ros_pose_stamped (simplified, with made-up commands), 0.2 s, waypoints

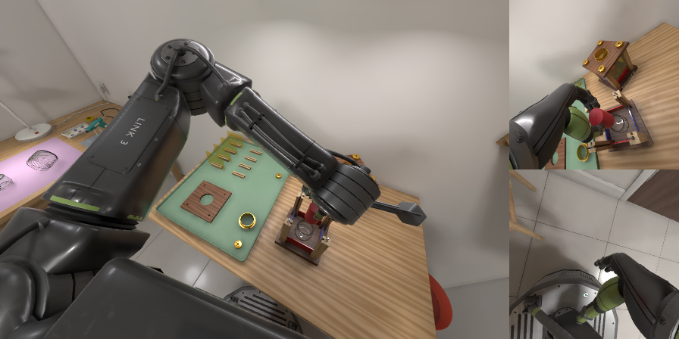R -63 -312 445, 37 52 -77, -37 -67 -64, 96, tips 15 -12 123, 21 106 124, 4 106 125, -13 107 122, -28 104 102. L 355 -59 1036, -2 2 -100, -100 0 2, 31, tips 16 -22 124, 24 -67 126, 6 -69 125, -10 -42 56, -22 -42 51. Base. Head 19 48. Camera 94 24 1425, 63 22 -74, 32 -95 0
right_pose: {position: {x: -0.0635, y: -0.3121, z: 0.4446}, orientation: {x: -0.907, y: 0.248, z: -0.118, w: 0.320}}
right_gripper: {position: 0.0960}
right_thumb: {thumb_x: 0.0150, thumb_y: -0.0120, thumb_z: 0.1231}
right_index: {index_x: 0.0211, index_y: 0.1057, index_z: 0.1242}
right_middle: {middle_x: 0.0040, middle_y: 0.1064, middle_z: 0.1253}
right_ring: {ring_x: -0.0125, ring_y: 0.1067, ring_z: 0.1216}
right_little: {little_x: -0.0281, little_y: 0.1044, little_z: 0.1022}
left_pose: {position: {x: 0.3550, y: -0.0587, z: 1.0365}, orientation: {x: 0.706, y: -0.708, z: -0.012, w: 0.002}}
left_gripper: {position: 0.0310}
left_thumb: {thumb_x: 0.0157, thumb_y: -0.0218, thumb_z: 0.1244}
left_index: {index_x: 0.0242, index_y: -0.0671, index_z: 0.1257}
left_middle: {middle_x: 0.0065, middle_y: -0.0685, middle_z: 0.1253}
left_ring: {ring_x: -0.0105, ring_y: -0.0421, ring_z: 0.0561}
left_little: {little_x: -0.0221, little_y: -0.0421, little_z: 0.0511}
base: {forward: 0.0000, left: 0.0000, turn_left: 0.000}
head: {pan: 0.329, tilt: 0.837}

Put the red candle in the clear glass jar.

right_pose: {position: {x: -0.0635, y: -0.3119, z: 0.4447}, orientation: {x: -0.907, y: 0.248, z: -0.118, w: 0.320}}
right_index: {index_x: 0.0211, index_y: 0.1056, index_z: 0.1243}
right_ring: {ring_x: -0.0126, ring_y: 0.1067, ring_z: 0.1216}
left_pose: {position: {x: 0.3555, y: -0.0587, z: 1.0012}, orientation: {x: 0.707, y: -0.707, z: -0.012, w: 0.002}}
left_gripper: {position: 0.0166}
left_thumb: {thumb_x: 0.0171, thumb_y: -0.0369, thumb_z: 0.1213}
left_index: {index_x: 0.0229, index_y: -0.0588, index_z: 0.1237}
left_middle: {middle_x: 0.0063, middle_y: -0.0614, middle_z: 0.1231}
left_ring: {ring_x: -0.0107, ring_y: -0.0424, ring_z: 0.0558}
left_little: {little_x: -0.0217, little_y: -0.0421, little_z: 0.0512}
base: {forward: 0.0001, left: -0.0001, turn_left: 0.000}
